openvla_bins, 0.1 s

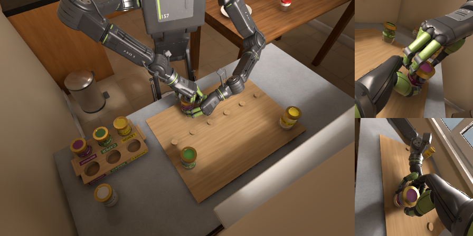R 44 -82 897, 4 56 83, 99 7 -10, 69, tips 15 5 124, 24 89 126, 7 88 125, -10 40 66, -21 39 60. L 54 -55 943, -81 7 58, 30 -80 52, 51, tips 15 -15 124, 24 -82 125, 7 -81 125, -10 -43 56, -22 -41 51. Base. Camera 1650, -4 -55 -83

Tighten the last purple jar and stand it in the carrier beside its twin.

128 128 129 128 123 121 183 128 128 128 128 128 128 128 128 128 128 128 128 128 128 128 128 128 128 128 128 128 96 128 128 128 128 128 128 128 128 128 128 128 128 128 128 128 128 128 128
